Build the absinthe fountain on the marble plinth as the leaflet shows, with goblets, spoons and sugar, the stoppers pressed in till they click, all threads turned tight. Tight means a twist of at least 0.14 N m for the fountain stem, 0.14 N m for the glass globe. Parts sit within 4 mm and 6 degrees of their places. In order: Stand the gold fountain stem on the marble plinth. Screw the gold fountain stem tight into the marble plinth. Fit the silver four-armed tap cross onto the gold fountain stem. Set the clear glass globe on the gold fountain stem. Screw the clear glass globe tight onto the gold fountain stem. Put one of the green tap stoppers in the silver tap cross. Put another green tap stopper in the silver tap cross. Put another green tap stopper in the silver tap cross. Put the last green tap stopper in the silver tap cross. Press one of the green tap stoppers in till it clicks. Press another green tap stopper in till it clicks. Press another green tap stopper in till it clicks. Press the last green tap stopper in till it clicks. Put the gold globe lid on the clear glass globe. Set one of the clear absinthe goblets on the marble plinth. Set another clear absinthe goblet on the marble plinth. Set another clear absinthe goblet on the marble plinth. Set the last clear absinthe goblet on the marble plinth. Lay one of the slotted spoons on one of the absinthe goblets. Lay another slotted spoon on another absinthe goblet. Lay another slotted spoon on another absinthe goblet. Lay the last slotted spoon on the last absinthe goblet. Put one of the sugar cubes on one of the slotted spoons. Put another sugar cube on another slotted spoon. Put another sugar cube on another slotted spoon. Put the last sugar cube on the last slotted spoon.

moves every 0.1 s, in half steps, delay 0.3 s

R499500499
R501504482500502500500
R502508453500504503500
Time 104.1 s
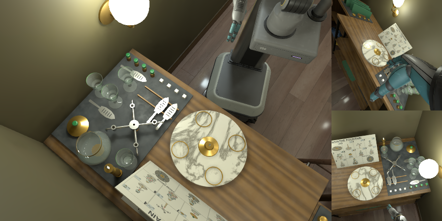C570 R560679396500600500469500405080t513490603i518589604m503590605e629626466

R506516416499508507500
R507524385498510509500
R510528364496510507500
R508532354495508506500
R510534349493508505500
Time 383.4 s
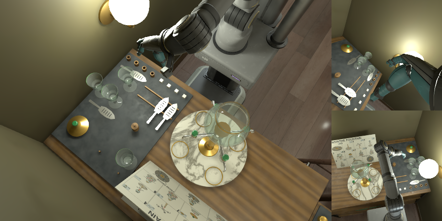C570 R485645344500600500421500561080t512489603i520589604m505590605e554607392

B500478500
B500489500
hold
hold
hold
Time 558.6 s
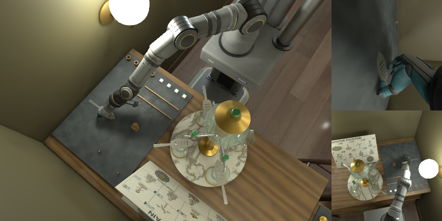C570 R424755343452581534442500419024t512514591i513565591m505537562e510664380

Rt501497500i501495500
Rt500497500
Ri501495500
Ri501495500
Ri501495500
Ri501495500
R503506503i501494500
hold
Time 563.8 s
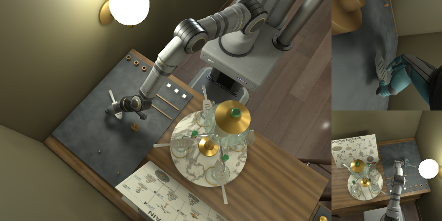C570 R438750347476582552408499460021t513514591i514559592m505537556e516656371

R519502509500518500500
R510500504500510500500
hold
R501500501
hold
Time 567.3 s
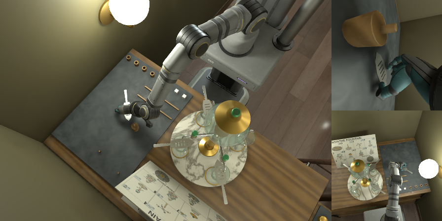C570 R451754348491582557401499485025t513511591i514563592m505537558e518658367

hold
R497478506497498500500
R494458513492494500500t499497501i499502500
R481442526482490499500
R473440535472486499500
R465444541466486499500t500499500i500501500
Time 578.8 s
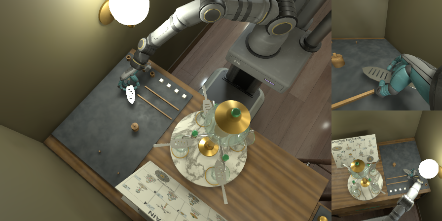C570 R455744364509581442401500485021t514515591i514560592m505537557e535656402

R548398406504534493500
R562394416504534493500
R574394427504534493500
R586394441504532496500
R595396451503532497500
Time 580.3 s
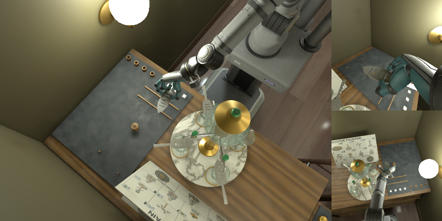C570 R497691334481583448411508544021t515515591i514560592m505537556e585607387

R641460514499534504500
R644470511500536506500
R645484504500540506500
R646498497500542506500
R644516484502544507500
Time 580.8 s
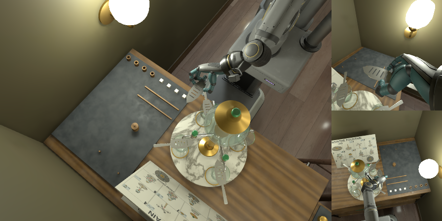C570 R527679337468582453423506564021t515515591i514560592m505537556e599604403

R639536472500544508500
R627556456502544507500t499502499
R613574443502544507500
R597590432500542506500
R581602425500540506500
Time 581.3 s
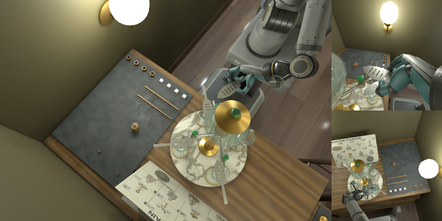C570 R555679336452580465444503583021t515515591i514560592m505537556e601604400

R567610420502536504500
R554612417500532503500
R543614414500528503500
R533610416500524503500
R522594428499520501500
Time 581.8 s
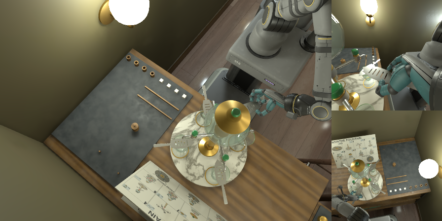C570 R575696323440578481470500595021t515515591i514560592m505537556e598614368

R514574445499514501500
R507548466
R502526480499504499500
Rt499501499
hold
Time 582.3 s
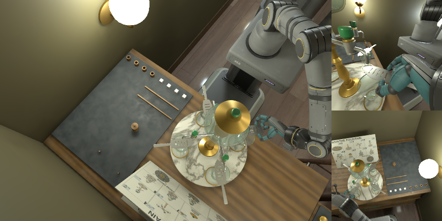C570 R581714309436577492486498599021t515515591i514560592m505537556e599635346

Rm500500501
Rt499501499
hold
hold
hold
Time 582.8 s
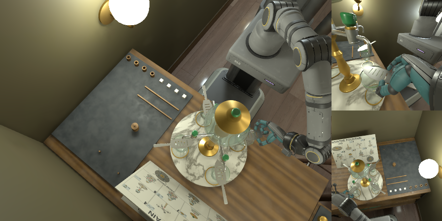C570 R582719306436577494489499599021t514515591i514560592m505537556e600640344

hold
hold
R496500502
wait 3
R497498500
hold
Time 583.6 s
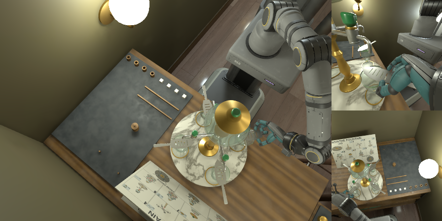C570 R582719306436577493489499599021t514515591i514560592m505537557e600639344

hold
R484500499500502500500
R473504500500506500500
R472510499
R482514499i500497499
Rt500501500i500499500
R496506502t500499500i500501500
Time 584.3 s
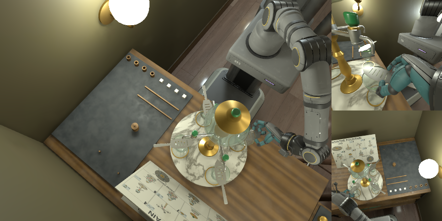C570 R579720306436577495490499600021t514515591i514560592m505537557e599640344

Rt500498500
Rt500497500i500502500
Rt499497500i499506500m500500502
Rt499499500m500499504
hold
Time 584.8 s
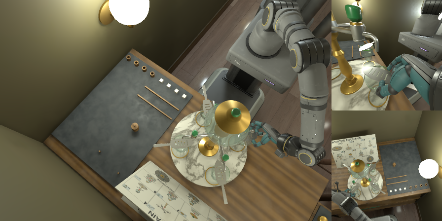C570 R578721306436577495491499600023t514513591i514561592m505537557e598641343

Rm500500503
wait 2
R516488503m500500501
R533478505
R543472506
R541472508
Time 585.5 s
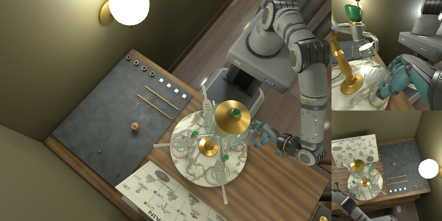C570 R578721306436577495491499600027t513512591i513566592m505537562e598641343

R529480504
R516488503
hold
hold
hold
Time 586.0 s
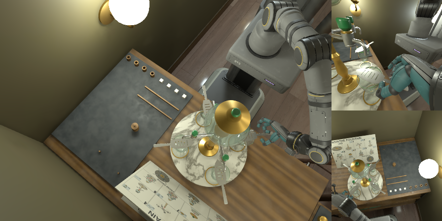C570 R585717306436577495491499600027t513512591i513566592m505537562e600639344

hold
Ri500501501
Rt501497506i499506508
Rt501489511i499514512
Rt502482511i500517510
Rt500482506i501512505
Rt499488502i501508501
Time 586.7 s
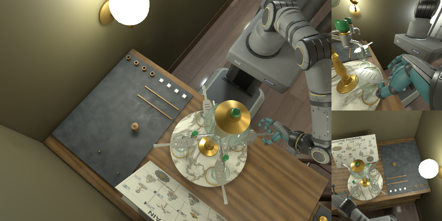C570 R586716307436577495491499600031t513510595i512571597m505537562e601639344

hold
Rt499498500
hold
hold
R490484518501494493500t500505501i500494501
R479470535502486486500t500511501i500489501
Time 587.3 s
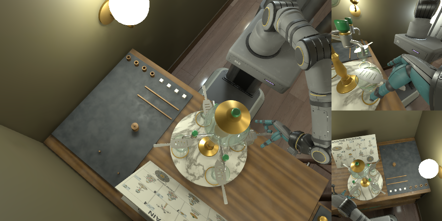C570 R586716307436577495491499600060t513489603i513587604m505537562e601639344

R467452554502476477500t500513501i500488500
R458442570504470471500
R451436577507466471500t500507499i500493499
R446436581510462471500t500504499i500489500
R440442578511460473500t500509499i500495500
R434446575513460474500t500510500i500495500
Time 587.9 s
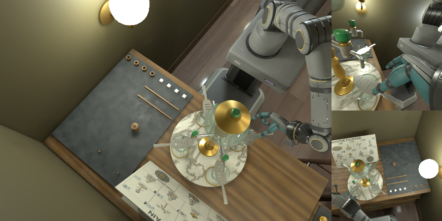C570 R582711313445583489480500598040t513503606i513573605m505537562e597627353

R433450571514460475500t500501500i500499500
R428456567515458478500t500501500i500493499m500500499
R424462563515458481500i500498500m501500500
R419468559516456482500t500504500m500500501
R415472552516456485500t500505500m500500501
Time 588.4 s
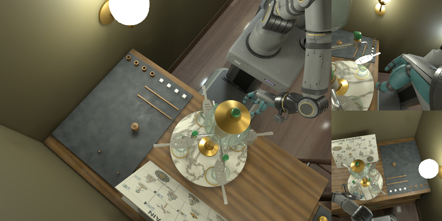C570 R572699328466593484454499589026t513512605i513565605m505537562e594610376

R412478547515454487500i500496500m500500499
R410486543515452489500t500502500i499500500m500500499
R406492539514452491500i500501500
R404500534512452492500i500502500m500500501
R401504529511452494500
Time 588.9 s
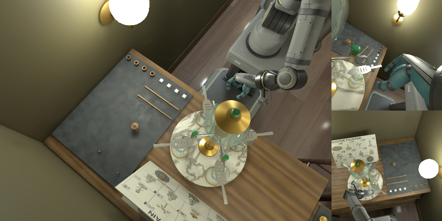C570 R556693340483598486430499571021t513515605i513562605m505537563e598605394

R402512525508450497500
R402518519507450498500
R403526517506450500500
R404532513503450500500
R409536512499450501500
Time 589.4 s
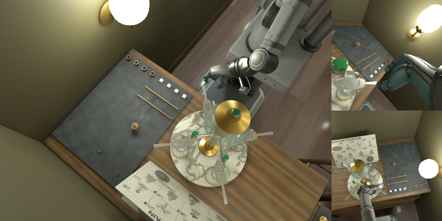C570 R538693347494599490410499544021t513516605i513563605m505536563e599604399

R413542510496450502500
R417546511493450499500
R423550511491450498500
R430554512489450498500
R436556514487450499500
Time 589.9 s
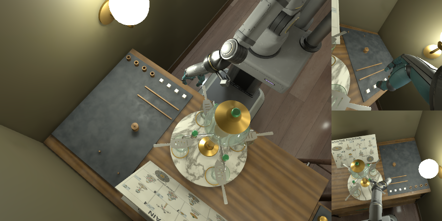C570 R519699350497599490401498511021t513516605i513563605m505536563e592605396

R444560517484452497500e416530489
R453560522484452494500
R462562527481454491500
R469564531480456490500
R478566536478456488500
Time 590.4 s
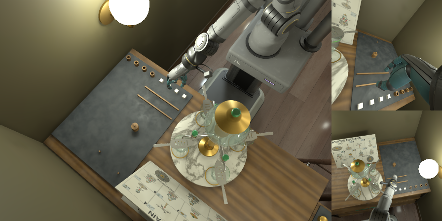C570 R506710353504599483403500476021t513516605i513563605m505536563e579608391

R486566542477456487500
R495568547477458484500
R504568552478458483500
R511566556479460481500
R516564557479462481500
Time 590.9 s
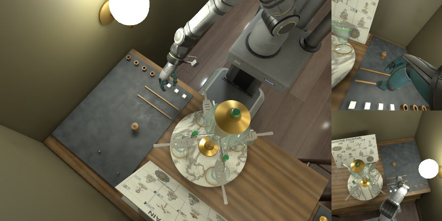C570 R500722358516595474414501450021t513516605i513563605m505536563e560618392

R517552550482470481500
R515540540487478485500
R511526526492486490500
R505514515496492496500
hold
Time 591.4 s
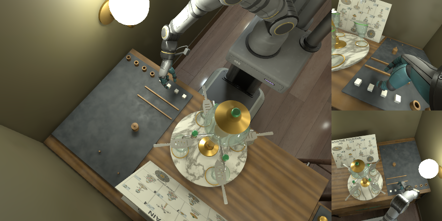C570 R502735368535588467431500427021t513516605i513563605m505536563e545633398

R501502501499498499500
R500500500
hold
hold
hold
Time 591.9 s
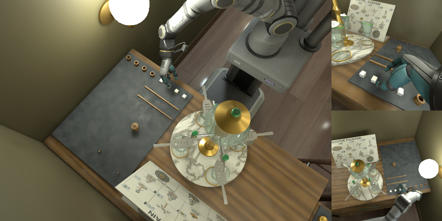C570 R504739373542584466438500422021t513516605i513563605m505536563e542638400

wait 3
R501500499
hold
hold
R500500497
hold
hold
R505514488
R510528480500498500500
R514538475500496500500
R514540475
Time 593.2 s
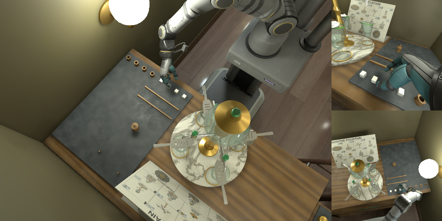C570 R504739372543584466438500422021t513516605i513563605m505536563e542638400

R513536480
R513534485
R512532489
R511530491
R508522494
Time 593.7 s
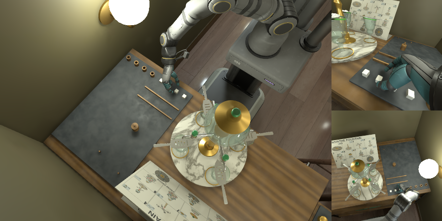C570 R507747368543584467439500420021t513516605i513563605m505536563e540642399

hold
hold
Rt500504500i500497500
Rt500506500i500495500
Ri500495500
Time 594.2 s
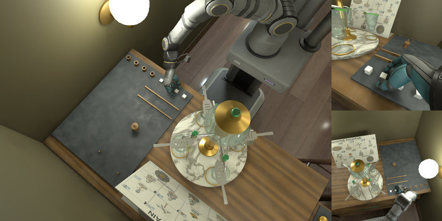C570 R508751367543584467439500421021t513516605i513563605m505536563e539645399

Rt500505500i500495500
Rt500505500i500495500
Rt499505500i500495500
Rt499505500i500495500
Rt500505500i501495500
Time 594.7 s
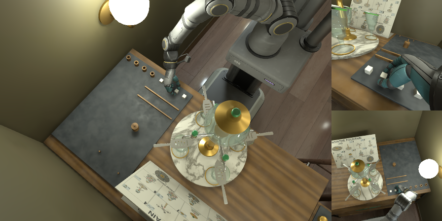C570 R508751367543584467439500420012t513522605i513557605m505536563e539645399

Ri500496500
Rt500504498i500496498m500500499
Rt501507497i501493497m500500497
hold
Rt500508498i501492498m500500497
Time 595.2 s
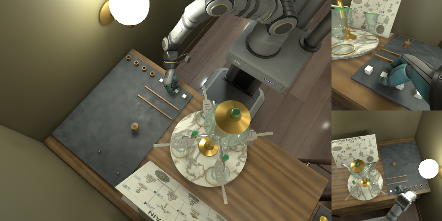C570 R508751367543584467439500420005t513527605i513552606m505536563e539645399

Rm500500497
hold
hold
Rt501508498m500500497
R499490499
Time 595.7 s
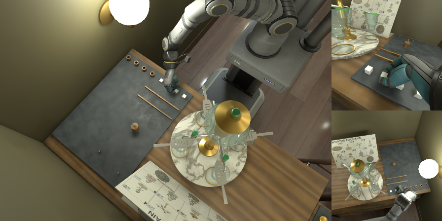C570 R508751367543584467439500420004t512527604i513551605m506537558e539645399

R499472499
R500454500
R500442500
R501448499
hold
R501484499
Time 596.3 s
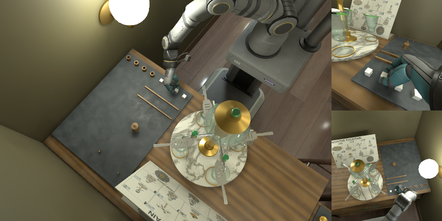C570 R508748367543584467439500420004t512527604i513551605m506537555e540643399

hold
hold
hold
R499488480500490500500
R498474458500482500500
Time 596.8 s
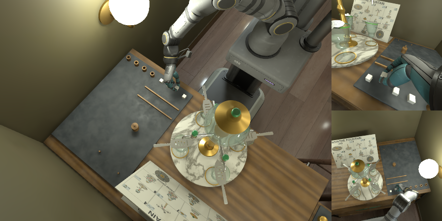C570 R508742367543584467439500421004t512527604i513551605m506537555e543637398

R504456430500470500500
R513446414501464499500
R525436407501458499500
R538430408500456497500
R550426415500454497500
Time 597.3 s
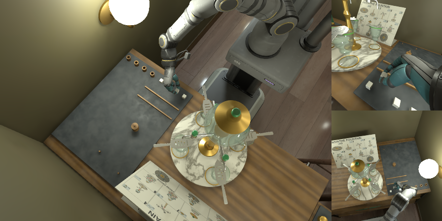C570 R509737360547584472448500414004t512527604i513551605m506537555e543636396

R560424425500454497500
R571424437500454500500
R578430449500454500500
R586442465500456500500
R588456477499458501500e542466481
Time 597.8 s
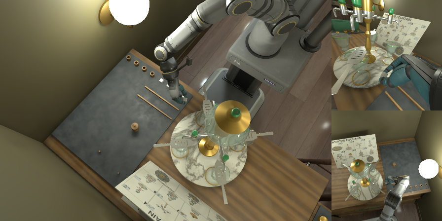C570 R516725344554583486474501404004t512527604i513551605m506537555e549631387

R580474486499464501500
R565490494499472501500
R542498498
R523502499499490499500
hold
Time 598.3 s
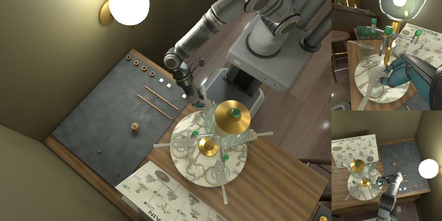C570 R534713337554584503505500400004t512527604i513551605m506537555e557623383

hold
hold
hold
hold
hold
hold
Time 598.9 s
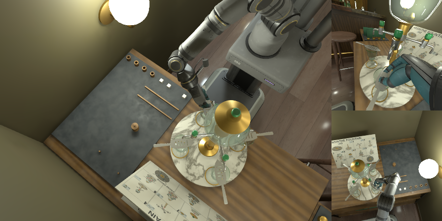C570 R538714337554584506511500401004t512527604i513551605m506537555e559622382

R504504487501504501500
R504510474501508501500
R506514470
R506516476500506500500
R502518486
R501518493t502506499i501495499m500501499
Rt500502500i500498500m500500499
R499506499t500499500i500501500m500499500
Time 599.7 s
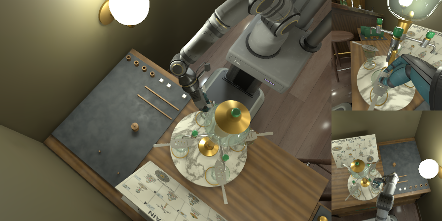C570 R539716333554584504508500400004t512527604i513551605m506537555e559623381

Rm500499501
Rt500498499i500502499
Rt500498500i500502500
R500500500t500494500i500506500m500500501
Rt500495500i500505500m500500504
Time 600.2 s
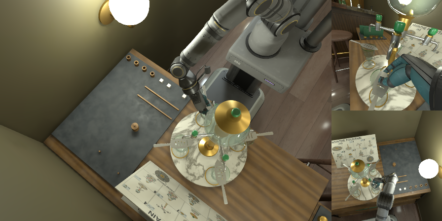C570 R539718332554584504507500400006t513526605i513553606m506536555e558624380

Ri500503500
Rm500500505
hold
hold
R492482500
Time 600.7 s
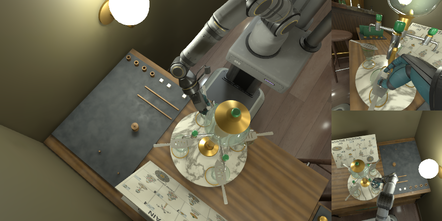C570 R539718332554584504507500400014t512520604i513558605m506536558e558624380

R482466499m499500501
R476454500
R477456498
R484468499
hold
